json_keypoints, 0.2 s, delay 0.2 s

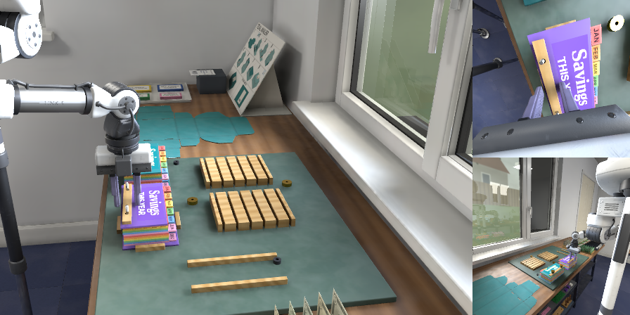R 474 -218 83, 0 1 -100, 100 0 0, 32. Base. Camera 521 -1247 627, 17 90 -40, 98 -17 2
{"arm": {"points": [473.4, -219.0, 202.6, 447.9, -218.3, 82.5, 499.8, -218.4, 82.7]}, "base": [0.0, 0.0, 0.000]}

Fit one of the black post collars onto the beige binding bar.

{"arm": {"points": [496.3, -232.7, 245.3, 470.4, -232.2, 125.3, 522.3, -232.3, 125.3]}, "base": [0.0, -0.1, 0.000]}
